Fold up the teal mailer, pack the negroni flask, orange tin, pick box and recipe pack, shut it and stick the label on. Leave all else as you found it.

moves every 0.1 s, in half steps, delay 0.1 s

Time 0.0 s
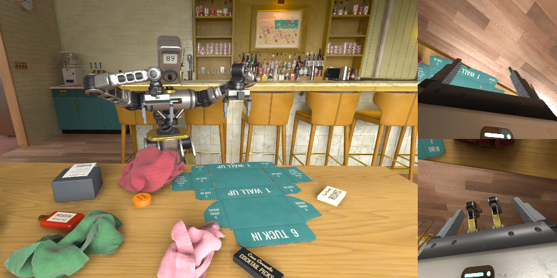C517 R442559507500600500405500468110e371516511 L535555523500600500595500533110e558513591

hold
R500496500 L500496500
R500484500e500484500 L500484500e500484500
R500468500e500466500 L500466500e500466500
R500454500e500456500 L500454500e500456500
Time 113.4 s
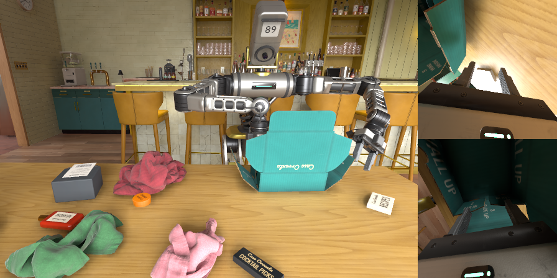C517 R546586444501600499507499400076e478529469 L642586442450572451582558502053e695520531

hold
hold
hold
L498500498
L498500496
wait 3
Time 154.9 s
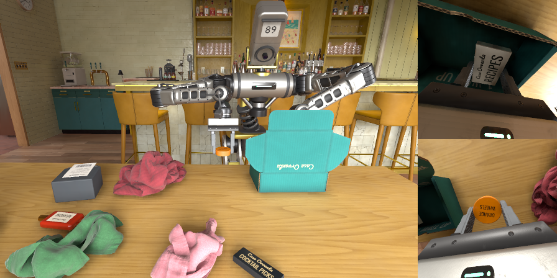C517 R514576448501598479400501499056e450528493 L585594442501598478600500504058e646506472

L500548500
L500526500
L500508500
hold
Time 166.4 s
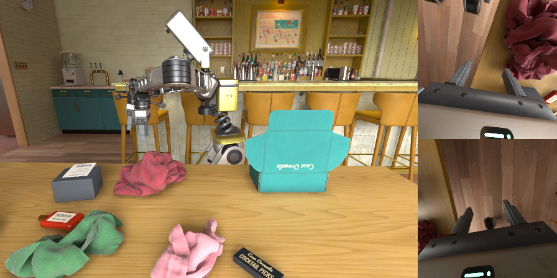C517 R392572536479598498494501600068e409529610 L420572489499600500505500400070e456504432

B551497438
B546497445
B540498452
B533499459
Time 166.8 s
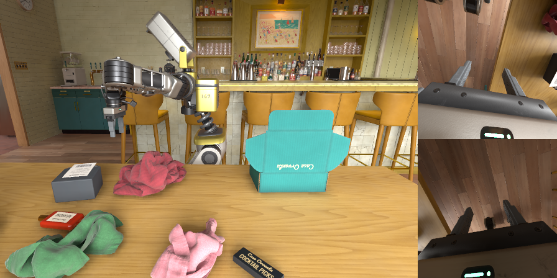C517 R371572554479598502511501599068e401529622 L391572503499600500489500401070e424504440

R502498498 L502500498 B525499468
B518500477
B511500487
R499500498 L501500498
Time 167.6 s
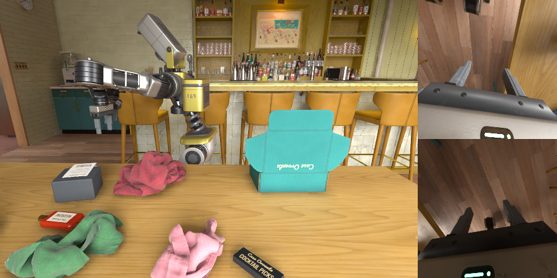C517 R359571568479598504522501598068e396529632 L373572515499600500478500402070e399504448

hold
R498500528499500498496 L473490481502482506500
R497500559501500496500 L442480459502464512505
R497500587500500494496 L420472441503448516500
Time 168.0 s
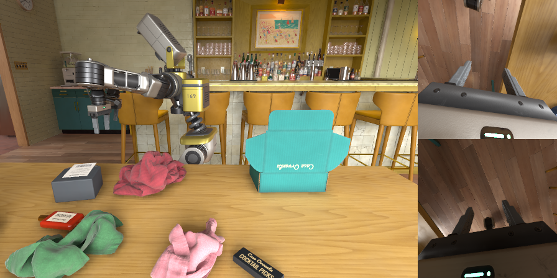C517 R359571572480598504522500598064e396529634 L369571512496600501487500401070e400504447

R497500603500500494500 L409468425503438518500
R502500612500498494496 L410466410506434519500
R507500613500498492500 L420466401506434519500
R515498612500500492500e551492581 L432466391505432517500
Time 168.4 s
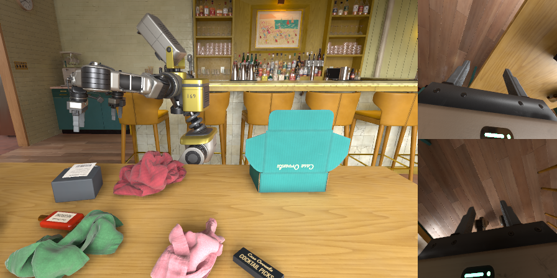C517 R359571594485599504521500598056e403530650 L351564495483598499532505405075e407508442

R521498613500500494500 L442468384506432515500
R529498610500500494500 L458472379506434513500
R536500606500500492500 L469476376506434513500
R542498604500500494500 L483480372507434510500
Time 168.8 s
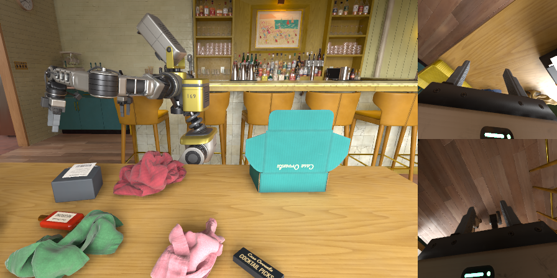C517 R364571618490599503521499598056e415529667 L340557470475596493572514433075e415512438

R547498603498500494500 L495484370509434510500
R553498599498500494500 L509490370509434508500
R560498597498500494500 L520496371508434506500
R567498591e594482541 L533502373510434505500
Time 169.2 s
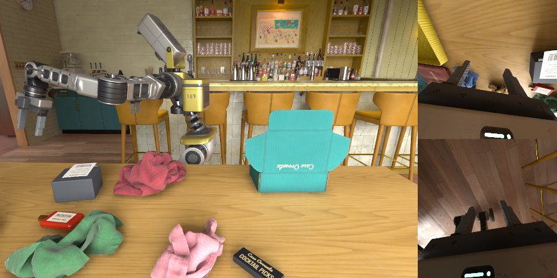C517 R375571640494600502520500598056e433528680 L340554442474596487595523477075e422517435

R572498587501500496500e600478535 L542506377509436503500e532528495
R577498583499500496500 L552512382511436503500e530534495
R582498578498500494500 L561520390511436501500e530534497
R588498572 L573524395513438500500
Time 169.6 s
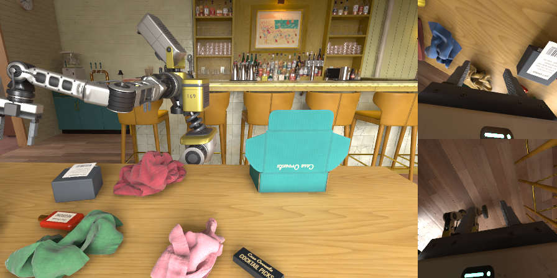C517 R393570661497600500520500598056e461523689 L351557412480596483592525532075e431524434

R593500566499502496500 L579530401513438500500
R597500559 L588536411511438497500
R601500551499500498500 L593540420513440496500
R605500544 L598544429515440495500e530528503
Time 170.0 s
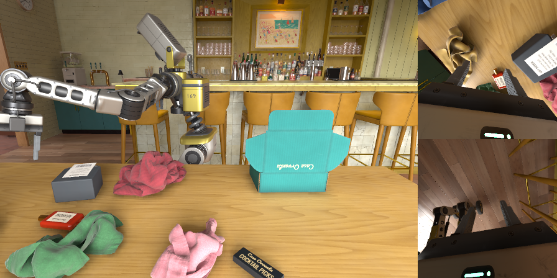C517 R411570673498600500521501598056e479517689 L368563395487598485571519567075e436528433

R606498535499500498500 L602548436515440494500e526528505
R608498526e605470448 L605552448515442494500e528528504
R606500519501502498500e599474439 L604552458515444494500
R589500511e581480442 L591546471512454492500
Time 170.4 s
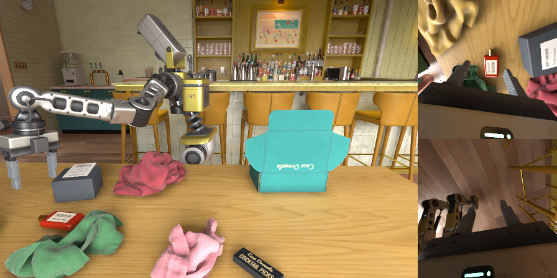C517 R434570680499600499521501598056e504509680 L390574382496600494535507593075e442534434

R567498507 L566534478510466493500
R535500504 L536518487505480496500
R513500500 L511506497
hold
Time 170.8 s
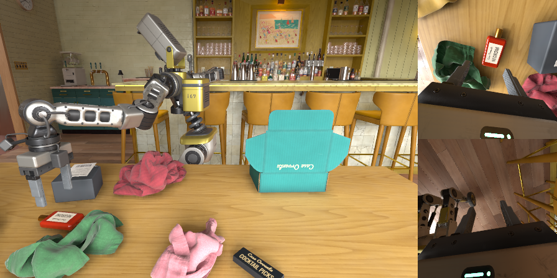C517 R446570681500600500521500598056e517506670 L402580378500600500514500599075e446537435

hold
hold
L496522507500502500500
L496546514
L497562518
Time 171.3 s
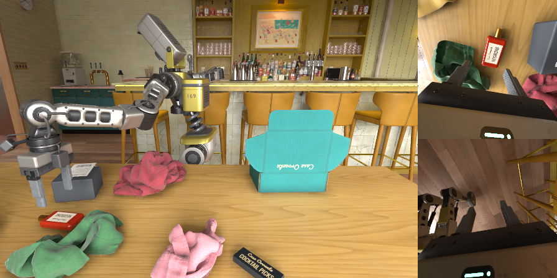C517 R446570681500600500521500598056e517506670 L402582379500600500515500599075e446537435

L495566518500502500497
L495564512
L499558504
L501546502
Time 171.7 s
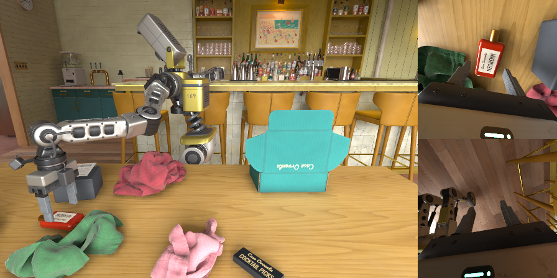C517 R446570681500600500521500598056e517506670 L401596382501600500516500599072e448543437

L500532500
L500516500
L500506500
hold
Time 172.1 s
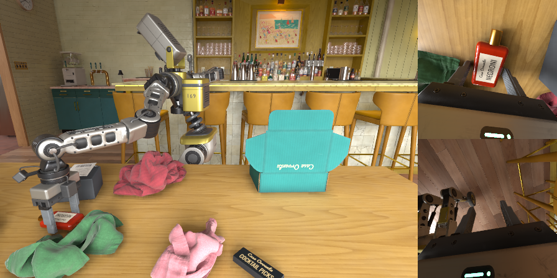C517 R446570681500600500521500598056e517506670 L401603382501600500516500599072e448545437

hold
L500500500500500500496
hold
L500500500500500500496
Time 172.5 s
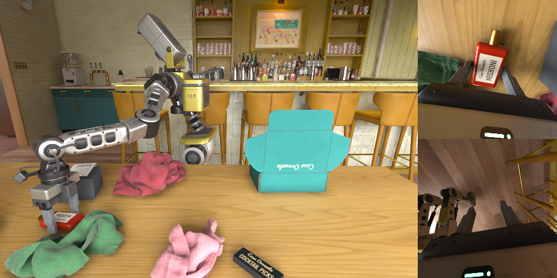C517 R446570681500600500521500598056e517506670 L401603382500600500516500599068e448545437

L500500500500500500496
L500500500500500500496
L500500500500500500496
L500500500500500500496
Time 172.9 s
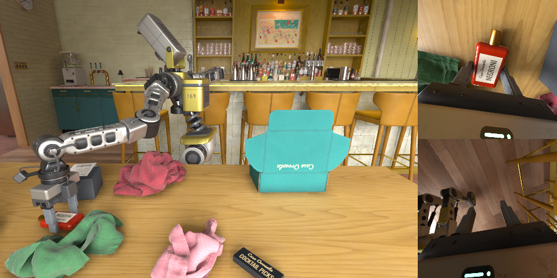C517 R446570681500600500521500598056e517506670 L401603382500600500516500599060e448545437

L500500500500500500496
L500500500500500500496
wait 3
L500466500
L500432500
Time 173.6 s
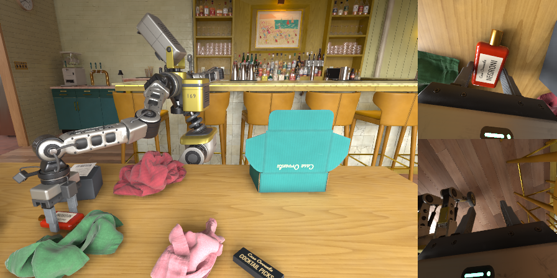C517 R446570681500600500521500598056e517506670 L401603382501600500516500599058e448544437

L500408500
L499400502500502500500e500476492
L494400514500510500500e500480494
L487410533500524500500e512470492
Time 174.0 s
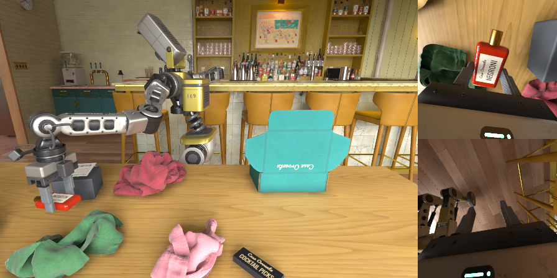C517 R446570681500600500521500598056e517506670 L401583383500600500517500599058e449539436

L474434560500544500500e525464493
L463460586502562499500e530462495
L459480600502572499500e528460496
L458492602502576499500e520462496
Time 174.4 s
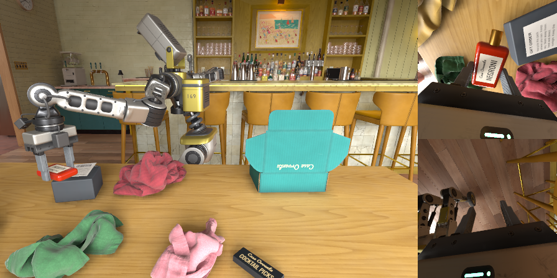C517 R446570681500600500521500598056e517506670 L395570397500600499551500586058e455531434

R500502500 L458496604502576499500
L456496605502576499500
L456496605502576499500
L457496607502576501500
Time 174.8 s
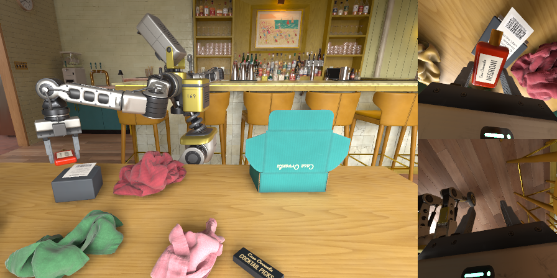C517 R446570681500600500521500598056e517506670 L386569420501600499590500544058e454527434

L460498612502576501500
L463498615500576500500e459494496
L469498620500574500500e455496497
L472498623502574499500e447490497
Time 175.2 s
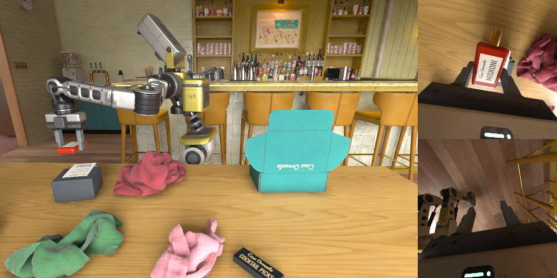C517 R446570681500600500521500598056e517506670 L378569444500600499599499489058e446525433

L476500624502572499500
L479504625502570499500
L481504627502568501500
L481502627502566501500
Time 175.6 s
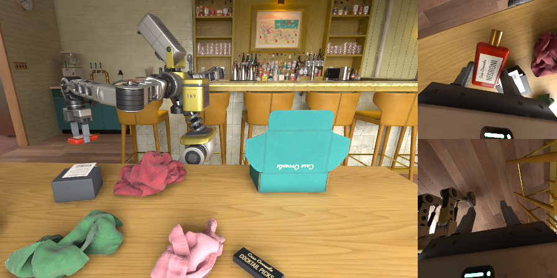C517 R446570681500600500521500598056e517506670 L373569471500600499579499439058e431520433

L481502627502566499500
L481502627500568500500
L481502627500568500500
L483502626502566499500e388470567
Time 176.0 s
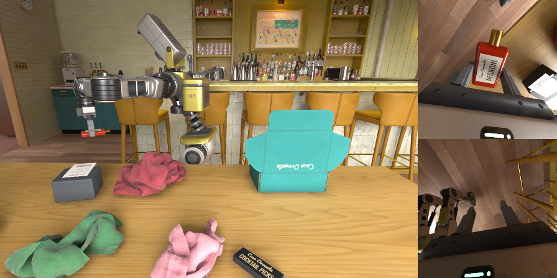C517 R446570681500600500521500598056e517506670 L369570498500600499540499408058e407514442

L481502625502566501500e396472577
L482502620502564501500e406474584
L485502603502554499500
L487500577500540500500
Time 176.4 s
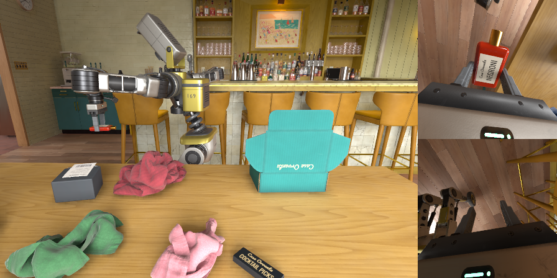C517 R446570681500600500521500598056e517506670 L366571522500600500498500400058e391509455

L492498542501522502500
L496498514502508501500
hold
hold
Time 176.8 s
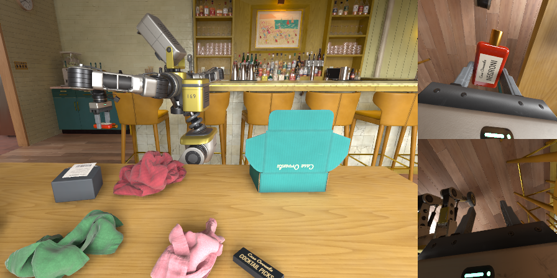C517 R446570681500600500521500598056e517506670 L364571533500600500478500403058e384508463

L500500500 B499500501
B494500506
B485500516
B475499529
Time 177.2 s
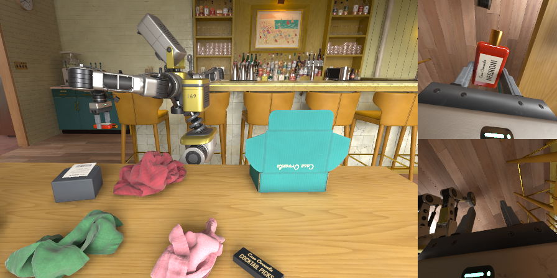C517 R446570680500600500520500598056e517506670 L366571531500600500479500402058e388508461

R500498500 B465499541
L501498498 B456498551
B448497559
B442496566
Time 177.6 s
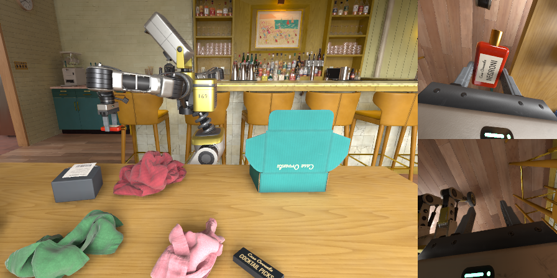C517 R446570675500600500509500600056e518506673 L383571518500600500490500400058e411508451

R500500500 B437496572
L502498500 B434496576
B432495577
B433495577
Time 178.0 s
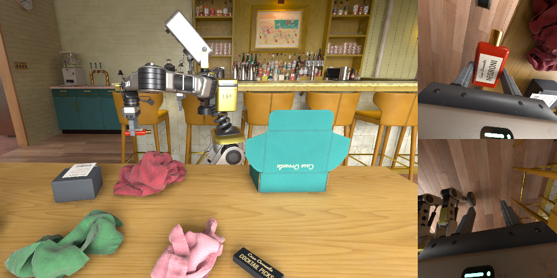C517 R449570663500600500485500599056e519506679 L426571495500600500514500401058e476508437

R500502500 B435495575
B438496572
B443497566
B449497558
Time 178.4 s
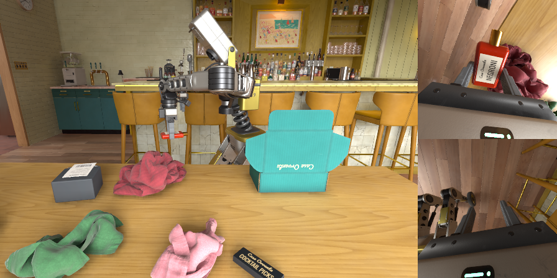C517 R453570654500600500466500594056e519506683 L464571485499600500534500406058e518508437

B457498549
R499500502 B466498539
R499500502 L497500501 B476499528
B487500516
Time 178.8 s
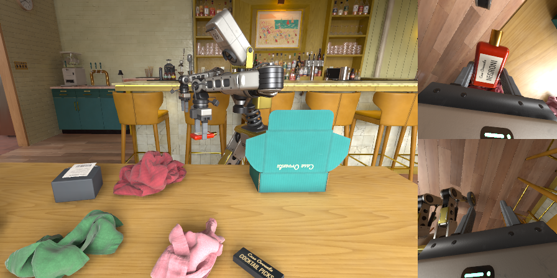C517 R458570649500600500452500588056e518506687 L495570483499600500548500412058e555508444

R499502502 B496500506
B501500504
L497500501 B502500509
B502500516
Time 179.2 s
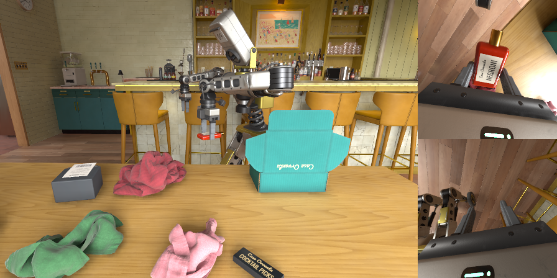C517 R458570647500600500449500586056e518506687 L500571483500600500550500414058e561508445

B502500523
L501498498 B502501529
B502501534
R501498498 B503500539
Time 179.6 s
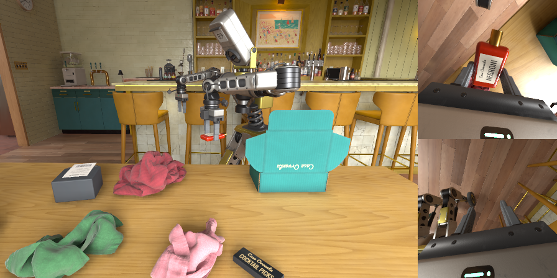C517 R452570639500600500443500582056e506506682 L506571478500600500557500418058e572508445

B504500545
L502500501 B505500550
R500500497 B505500555
B506500559
